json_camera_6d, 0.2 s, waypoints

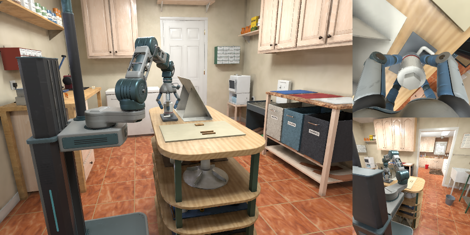R -52 -72 1397, 2 97 24, -100 2 1, 67, tips 0 -43 157, 42 0 157, 0 43 158, -43 0 158. Base. Camera 356, -2 -97 -25
{"arm": {"position": [-0.052, -0.072, 1.397], "rotation": [-0.001, 0.244, -0.970, -1.000, 0.018, 0.005], "gripper": 0.067, "thumb": [0.000, -0.043, 0.157], "index": [0.042, 0.000, 0.157], "middle": [0.000, 0.043, 0.158], "ring": [-0.043, 0.000, 0.158]}, "base": [0.000, 0.000, 0.000]}

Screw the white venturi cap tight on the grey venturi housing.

{"arm": {"position": [-0.053, -0.072, 1.397], "rotation": [0.449, 0.208, -0.869, -0.893, 0.126, -0.431], "gripper": 0.067, "thumb": [0.000, -0.042, 0.158], "index": [0.042, 0.000, 0.157], "middle": [0.000, 0.042, 0.158], "ring": [-0.043, 0.000, 0.158]}, "base": [0.000, 0.000, 0.000]}
